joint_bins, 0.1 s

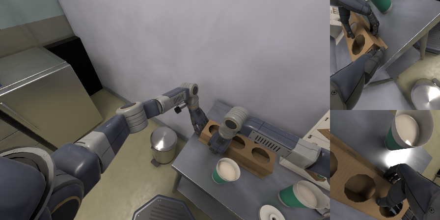R joints 45 69 -100 97 66 -82 -101, 455 -196 48, 58 -25 -78, -71 32 -63, 63, tips 14 6 124, 21 84 126, 4 85 125, -13 82 122, -28 82 109. L joints -9 66 -64 27 80 -76 -93, 556 -42 10, 17 18 -97, 49 84 24, 32, tips 55 -104 74, 26 -143 97, 4 -159 95, -16 -147 96, -40 -123 85. Torso joints 592. Base. Camera 105 18 649, 63 14 -77, 21 -98 0

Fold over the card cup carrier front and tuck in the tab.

129 128 128 128 128 128 128 130 128 128 128 128 128 128 128 128 128 128 128 128 128 128 128 128 128 130 126 130 128 125 46 128 128 128 128 128 128 128 128 128 128 128 128 128 128 128 128 128 128 128
